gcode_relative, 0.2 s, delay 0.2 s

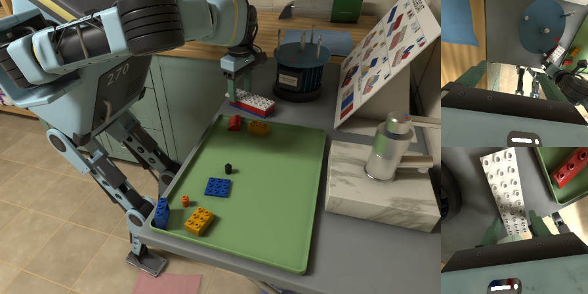R 432 82 39, 0 1 -100, -28 -96 -1, 60. L 482 294 301, 0 0 -100, 0 -100 0, 110. Camera 717 -649 475, -34 69 -63, 91 40 -5

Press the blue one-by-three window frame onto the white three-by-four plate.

T1 G91 G1 X0.5 Y-4.0 Z13.5 A0.0 B0.0 C0.2 S59.6
T2 G91 G1 X0.1 Y0.1 Z0.0
